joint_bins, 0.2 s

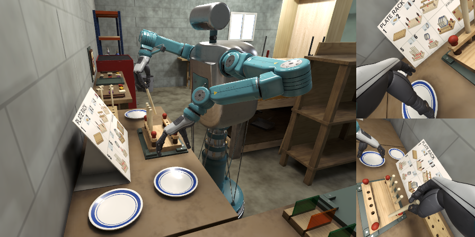R joints 117 21 -93 106 90 -69 59, 436 23 271, -24 1 -97, 83 52 -20, 3, tips 15 38 124, 24 54 125, 6 57 125. L joints 34 95 -48 134 44 -48 61, 401 369 106, 0 0 -100, -100 0 0, 96, tips 15 12 123, 21 -106 124, 4 -106 125. Torso joints 286. Base. Camera 605 1008 516, -30 -87 -39, -95 32 1

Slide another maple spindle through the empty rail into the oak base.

127 97 131 102 133 125 133 0 128 128 128 128 128 128 128 128 128 128 128 128 128 128 128 128 255 128 128 128 128 128 128 128 128 128 128 128 128 128
